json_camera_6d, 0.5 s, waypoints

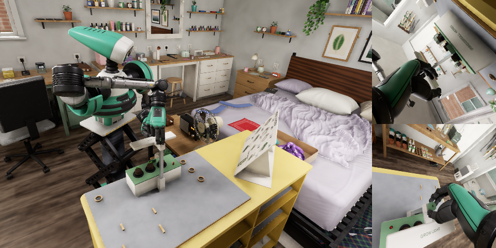R -105 65 893, -4 87 50, 0 50 -87, 17, tips 15 30 124, 25 63 125, 7 61 125, -11 43 56, -22 42 51. L -140 56 1102, 86 29 -42, 51 -39 77, 30, tips 15 -24 124, 23 -70 125, 6 -70 126, -10 -40 66, -21 -39 60. Base. Camera 1583, 6 -88 -48
{"right": {"position": [-0.105, 0.065, 0.893], "rotation": [0.999, 0.038, 0.021, -0.001, 0.500, -0.866], "gripper": 0.017, "thumb": [0.015, 0.030, 0.124], "index": [0.025, 0.063, 0.125], "middle": [0.007, 0.061, 0.125], "ring": [-0.011, 0.043, 0.056], "little": [-0.022, 0.042, 0.051]}, "left": {"position": [-0.140, 0.056, 1.102], "rotation": [-0.060, 0.873, 0.484, 0.508, -0.391, 0.768], "gripper": 0.030, "thumb": [0.015, -0.024, 0.124], "index": [0.023, -0.070, 0.125], "middle": [0.006, -0.070, 0.126], "ring": [-0.010, -0.040, 0.066], "little": [-0.021, -0.039, 0.060]}, "base": [0.000, 0.000, 0.000]}

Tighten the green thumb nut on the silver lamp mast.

{"right": {"position": [-0.103, 0.065, 0.893], "rotation": [0.662, 0.397, -0.636, -0.748, 0.286, -0.599], "gripper": 0.003, "thumb": [0.018, 0.043, 0.120], "index": [0.023, 0.056, 0.123], "middle": [0.006, 0.056, 0.123], "ring": [-0.010, 0.043, 0.056], "little": [-0.022, 0.042, 0.051]}, "left": {"position": [-0.139, 0.056, 1.102], "rotation": [-0.060, 0.873, 0.484, 0.509, -0.391, 0.767], "gripper": 0.030, "thumb": [0.015, -0.024, 0.124], "index": [0.023, -0.070, 0.125], "middle": [0.006, -0.070, 0.126], "ring": [-0.010, -0.040, 0.065], "little": [-0.021, -0.039, 0.059]}, "base": [0.000, 0.000, 0.000]}
